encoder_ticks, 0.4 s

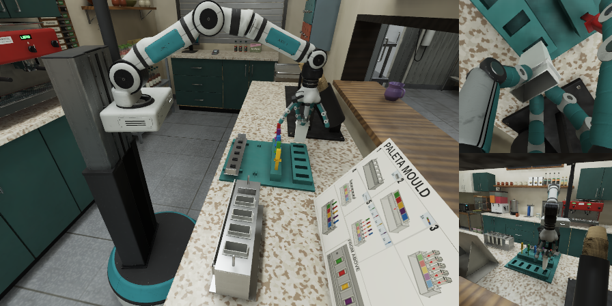R joints 0 53 61 0 66 -76, 755 4 159, 0 0 -100, 24 97 0, 24, tips 0 -20 146, 93 -30 144, 10 17 147, -11 17 146, -94 -31 143. Torso joints 792. Base. Camera 403 -874 561, 3 84 -54, 100 -4 0
2046,2652,2738,2050,2800,1181,24,0,-20,146,93,-30,144,10,17,147,-11,17,146,-94,-31,143,792,0,0,2048

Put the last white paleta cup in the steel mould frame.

2088,2537,2816,2049,2839,1138,9,0,-10,142,92,-30,144,8,7,143,-7,7,142,-90,-30,144,792,0,0,2048
